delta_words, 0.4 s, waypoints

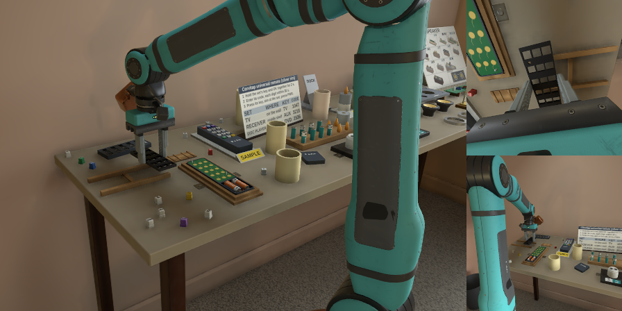R -190 417 964, 0 100 0, -74 0 -68, 50. Camera 470, 1 39 92, 100 -3 0

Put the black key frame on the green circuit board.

R right 120 up 5 ccw 1 close 5
